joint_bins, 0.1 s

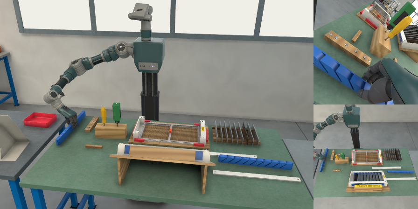R joints 34 67 -47 65 114 -80 -104, 444 -436 45, 0 0 -100, 5 100 0, 14, tips 16 32 126, 22 62 127, 4 62 128, -12 73 122, -28 76 110. Torso joints 801. Base. Camera 1886 313 926, -89 -12 -43, -13 99 0

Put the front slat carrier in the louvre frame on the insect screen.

125 138 131 143 133 127 133 0 128 128 128 128 128 128 128 128 128 128 128 128 128 128 128 128 128 128 128
